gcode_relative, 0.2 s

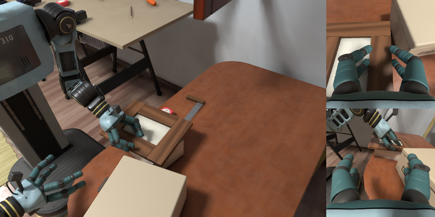R 421 -74 145, -10 97 -20, 99 12 11, 112, tips 19 -66 131, 19 66 131, -19 66 131, -19 -66 131. L 478 146 111, 76 13 -64, 12 -99 -6, 35, tips 19 26 131, 19 -25 131, -19 -34 132, -19 33 132. Camera 896 -156 697, -50 55 -67, 78 63 -6

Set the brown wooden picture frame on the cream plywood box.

T1 G91 G1 X0.0 Y0.1 Z0.0
T2 G91 G1 X0.0 Y0.1 Z0.0 A0.0 B0.0 C0.0 S63.9
T2 M100 (thumb) 0.0 17.6 -0.4
T2 M100 (index) 0.0 -18.4 -0.1
T2 M100 (middle) 0.0 -16.6 9.5
T2 M100 (ring) 0.0 16.3 9.9
